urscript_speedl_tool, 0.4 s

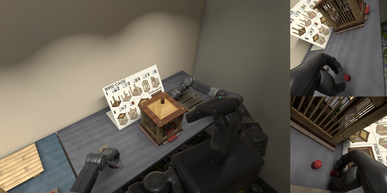R 170 989 976, -7 98 20, -94 0 -34, 19, tips 15 30 124, 23 63 126, 6 65 126, -10 40 66, -21 39 59. L -184 948 497, 0 100 0, -26 0 -97, 27, tips 14 -26 124, 24 -68 125, 7 -68 126, -10 -40 66, -21 -39 60. Base. Camera 1013, -1 68 73, 100 2 0

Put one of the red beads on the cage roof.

speedl(in_tool([0.001, 0.001, 0.007, 0.00, 0.00, 0.00]), a=5) # right
rq_move(254) # right
set_thumb([0.000, -0.005, 0.000]) # right
set_index([0.000, -0.003, -0.002]) # right
set_middle([0.000, -0.016, 0.000]) # right
set_ring([0.000, 0.000, 0.000]) # right
set_little([0.000, 0.000, 0.000]) # right
speedl(in_tool([0.000, 0.000, 0.000, 0.00, 0.00, 0.00]), a=5) # left
rq_move(182) # left
set_thumb([0.000, 0.000, 0.000]) # left
set_index([0.000, 0.000, 0.000]) # left
set_middle([0.000, 0.000, 0.000]) # left
set_ring([0.000, 0.000, 0.000]) # left
set_little([0.000, 0.000, 0.000]) # left
set_base([0.000, 0.000, 0.000])
